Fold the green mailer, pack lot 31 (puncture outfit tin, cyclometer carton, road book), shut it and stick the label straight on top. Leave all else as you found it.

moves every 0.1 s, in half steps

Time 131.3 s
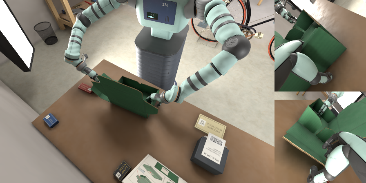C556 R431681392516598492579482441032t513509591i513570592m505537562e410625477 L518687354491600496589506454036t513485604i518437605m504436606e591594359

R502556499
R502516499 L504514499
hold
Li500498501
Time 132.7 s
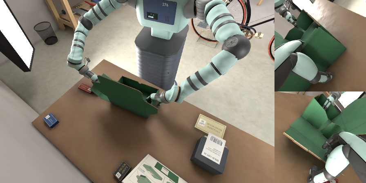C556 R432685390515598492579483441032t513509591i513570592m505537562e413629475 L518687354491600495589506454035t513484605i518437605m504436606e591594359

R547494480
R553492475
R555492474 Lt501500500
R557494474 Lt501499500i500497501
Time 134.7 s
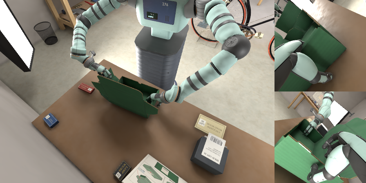C556 R449660384532592477578460452028t514512590i513570592m505536561e412625472 L518687354491600495589505454036t513485605i518437605m504436606e591594359

R417488553461478489500t499497501 Lt500501500i500496501
R418506550469484491500m500501501
R426530542478488490500e519542522
R454566524488492490500t500499500e538564496
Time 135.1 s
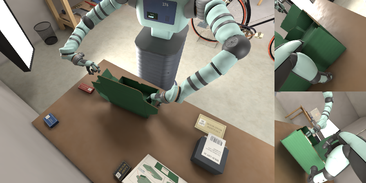C556 R433663393543582462579446471031t513509591i513570592m505537562e414632483 L518687354491599495589506454036t513485605i518437605m504436606e591594359

R485582508496496493500
R499552502
R502516501
hold
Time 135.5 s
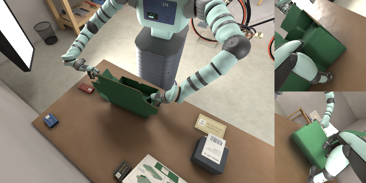C556 R432673394545580461578443473032t513509591i513570592m505537562e419640481 L518687354491599495589506454036t513485605i518437605m504436606e591594359

R502498499
Lt500502499
Rt500499503i500503504m500500504
Rt502493510i501509511m499503519 Li500495501
Rt500487512i502515512m498522537 Lt500500501
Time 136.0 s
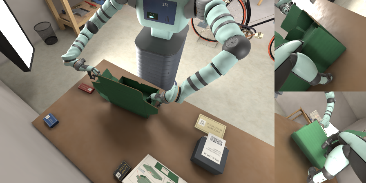C556 R432673394545581461578443473039t514505598i513577600m504537574e419640481 L518687354491599496589506454037t513486604i518437605m504436606e591594359

Rt499483509i505515508m499542537 Lt500499501
Rt500488504i505507503m499550524
Rt500493500i502501501
Ri501501500 Lt500499500
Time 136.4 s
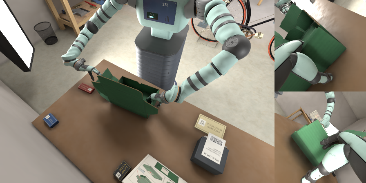C556 R432673394545581462578444473081t513490604i517587605m503586606e419640481 L519687354491599495589506454037t513486605i518436605m504436606e591594359

hold
R505498497499500498500t499501500i501498500m500499499 Lt500498500
R529494485496498491500t499507501i501491501m500493499e520524487
R558492471492498483500t499508501i500491501m500489500e536538477
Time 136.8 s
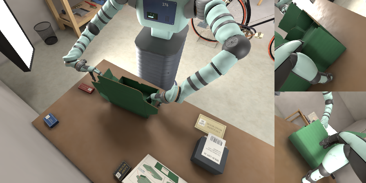C556 R436672392549577460575439475077t513494604i518582605m503584605e421642479 L519687354491599495589506454037t513486605i518437605m504436606e591594359

R572490466490498483500t500507501m500495500e535536479 Lt500498499
R577486470492496485500t500505500i500496500m500495500
R578488472493496488500t500504500m500497500
R576488473493498488500t500502500i500499500m500499500 Lt500501500
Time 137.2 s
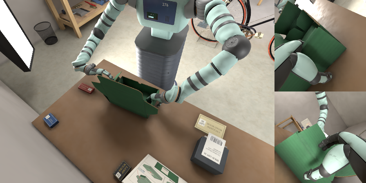C556 R453670385559569457568430480064t513500605i517577606m503578605e428649475 L518687354491599496589506454035t513484604i518437605m504436606e591594359

R578490472493498488500t500511501i500494500m500496500
R575494471496498491500t501518500i500489500m500493500
R552500479505502505500
R525506491512506524500t500494499i501505500m500502500
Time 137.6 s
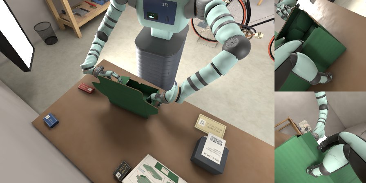C556 R466669380558569457568430479047t512511605i517568606m503572605e434653472 L518687354491599496589506454036t513485604i518437605m504436606e591594359

R516510494516506533500t500490499i501510499
R519512493517506534500t500489499i501512499
R514514494520506533500t500493499i500507499 Li500494501
R510516494522506531500t500499500i500504500
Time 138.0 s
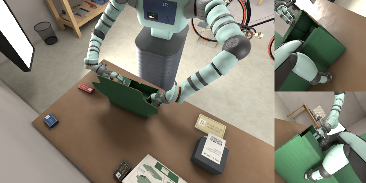C556 R468673379536587466582453468066t512500604i518580605m503577605e429649471 L519687354491599496589506454036t513485604i518437605m504436606e591595359

R508518492525506530500
R507516491525504528500i500497500 Li501494500
R505510495515502519500i500496500m500499500
Rt500501500i500496500
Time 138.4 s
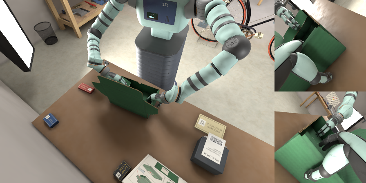C556 R469676378520595478587472460064t512501604i518579605m503577605e425643466 L519687353491599495589506454036t513485604i518436605m504436606e591594359

hold
Ri500498501
Ri500498501
Rt500502500i500497500 Lm499500500
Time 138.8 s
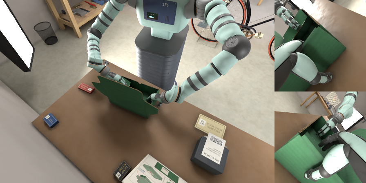C556 R469676379520595478587472460063t512502604i518578605m503577605e425643466 L519687353491599495589506454036t513485604i518436605m504436606e591594359

R500500500t500506500i500499500 Lt500501501i500495502
R498502499502500501500
R498504501t500508501i500495501m500497500
R498506501i500493501
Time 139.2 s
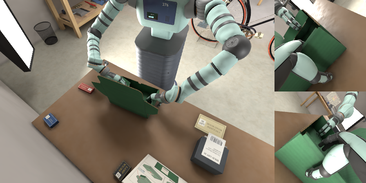C556 R468677379520596479587473460058t512506605i518577605m503576605e425643466 L519687353491599495589506454036t513485605i518437606m503436605e591594359

R498506501t501506500i500492500m500496500
R498504499i500494500
R498504499
R498504499t501507500i500495500m500497500
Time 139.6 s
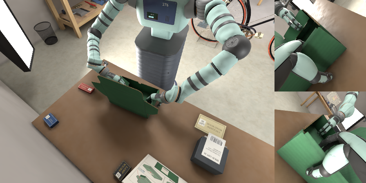C556 R467678379520596479587473460052t513508604i518573606m503573605e425643466 L519687353491599495589506454036t513485605i518437606m503436605e591594359

R498506499t501507500i499494500 Li500494500
R498506501502500501500t500507500m500497500 Lt500501499
R498504501t500508500i499493500m500497500
R498504499m500496500
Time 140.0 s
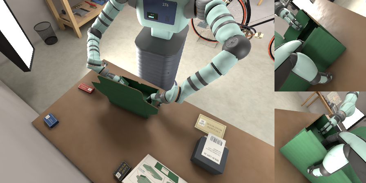C556 R467679380520596480587473460047t512511605i517572606m503571605e425643467 L519687353491599495589506454036t513485604i518436605m503436605e591594359

R498506501i500492499 Li500494501
R496508501t501506499m500496499
R496508501 Lt500499501
R496506501t501503500
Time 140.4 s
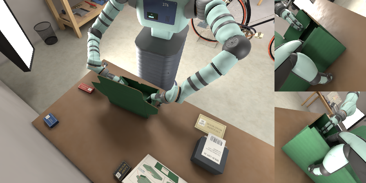C556 R466680380520596480587473460041t513515604i518569605m503569605e425644467 L519687353491599495589506454037t513486604i518436605m503436605e591594359

R496504501t501504500i500492500m500495500 Lt500499500
R496504501
R496504501502500501500t500504500i500493500m500495500
R495504503t500505499i500492499m500495499
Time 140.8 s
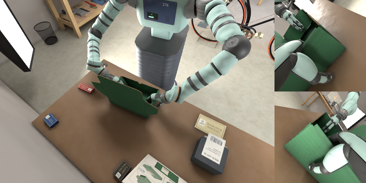C556 R465682380520596480588474459034t513518604i518565605m503565605e425644467 L519687353491599495589506454036t513485604i518436605m503436605e591594359

R495502503t500507498
R496502501t500508498i500492499m500495499
R496504501t501507499i500492499
R495504503t501507499i500491499m500495500
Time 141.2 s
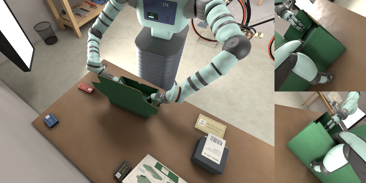C556 R465683381520596480588474459027t513524603i518563605m503563605e426644468 L519687353491599495589506454036t513485604i518436605m503436605e591594359

Rt501507499i499490499m500494500
Rt501508498i499489498m500493499
Rt501509498i499488497m500492498
Rt501511497i500487497
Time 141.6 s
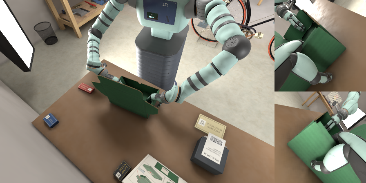C556 R465683381520596480588474459023t513525603i517561605m503561605e425644468 L519687353491599495589506454036t513485604i518436605m503436605e591594359

Rt501512497i500487497m501492498 Li501495501
R498502499503502505500t501513497i500487497
R500504500506502510500t501514496i499486497m500492498
R501504498506502510500t502514495i499486496m500492497
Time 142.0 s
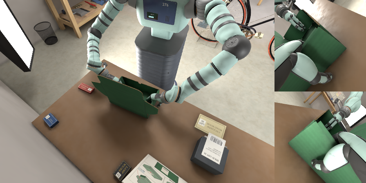C556 R464683381515597483588479458017t513528603i518558605m503558605e425643467 L519687353491599495589506454036t513485604i518436605m503436605e591594359

R502504499505500512500t502515495i499486496m500492497
R503506497507500512500t502516495i500486496m500492498
R503506497507502512500 Li500494501
R505508497507502512500t503518493i499487496
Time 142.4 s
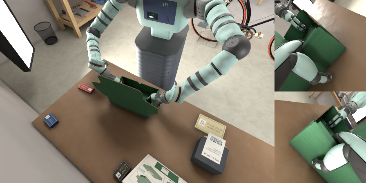C556 R464684381506599487589489456012t513529603i518554604m503554604e424641465 L519687354491599495589506454036t513485604i518437605m503436605e591595359

R505510497507502512500
R505514497t503519492
R505522497501500502500t503520492i500489496
R505528497t503520491i500488495m500496498
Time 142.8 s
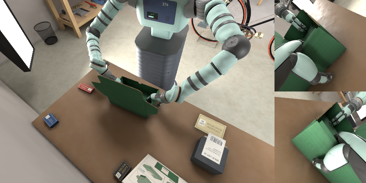C556 R464685381501599489589494456007t512531602i517550603m503551603e424640463 L519687354491599495589506454036t513485604i517437605m503436605e591595359

R505530497t503521491
R505524497t503521490i500489496
R507520498
Li501493501
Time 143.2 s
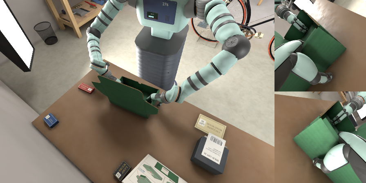C556 R464687381500599489589495455004t512531601i518547602m503549602e424641463 L519687354491599495589506454036t513485604i517437605m503436605e591595359

hold
L502514499t500501500i501492501m501499500
L502482499t500507500i501485500m501493500
L502436499i502484500
L496402499i500495499
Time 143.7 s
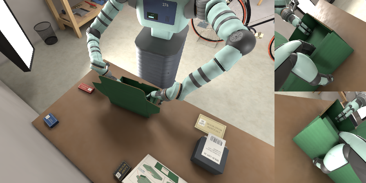C556 R464687381500599489589495455004t513532601i518547602m503549602e424641463 L519678353491599495589505454051t513490604i519423606m504431606e592589359

L489394503i499504500
L462420510498500499500i499506500
L425458516496500499500
L402482523496500499500i500502500
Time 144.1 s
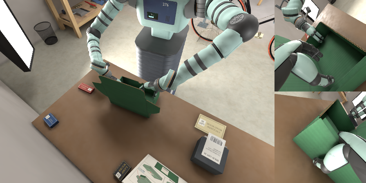C556 R464687381500599489589495455004t512532601i518547602m503549602e424641463 L507664356492599493589504454050t513492604i518429605m504430605e586575361

L398492523496500499500
L397494525496500501500
L397494525496498501500
L398496523494498500500
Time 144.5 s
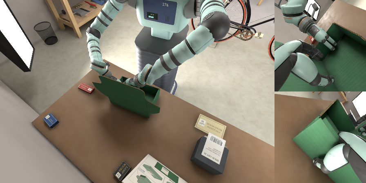C556 R464687381500599489589495455004t512532601i518547602m503549602e424641463 L484662362493599489589501455050t513492604i518429605m504430605e565574363

L398496523494500500500
L398494523495500503500
L398494523495500503500
L429496516496500501500
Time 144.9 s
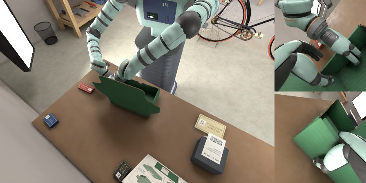C556 R464687381500599489589495455004t512532601i518548602m503549602e424641463 L462662367493599486589499454050t513492604i518429605m504430605e544576372

L473498507
hold
L503498497
hold
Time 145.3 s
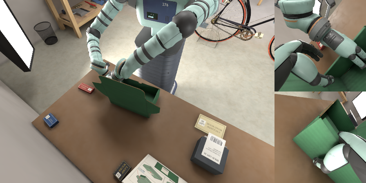C556 R464687381500599489589495455004t512532601i518548602m503549602e424641463 L460661367493599485589499454050t513492604i518429605m504430605e541577374

Lt500501500i500499500m500502499
Lt500506501i499493501m500514494
Lt500513501i497487500m500526481
Lt500516499i496487499m501528467
Lt500513498i496489497m501520467
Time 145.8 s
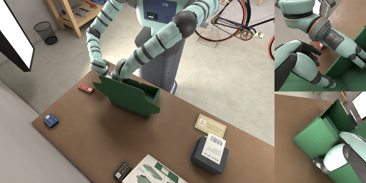C556 R464687381500599489589495455004t512532601i518548602m503549602e424641463 L460661367493599485589500454055t513503605i515417606m504455587e541577374

Lm501509479
Li499496499
Lm500501494
Lt500498501i500503501
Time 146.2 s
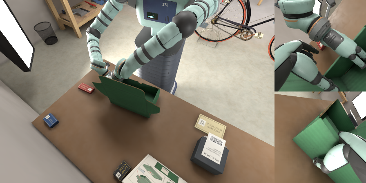C556 R464687381500599489589495455004t512532601i518548602m503549602e424641463 L460661367493599485589500454061t513510603i513410604m505463566e541577374

L502516499t500497501
L502540499i500504501
L501554498t500498501
L501558498
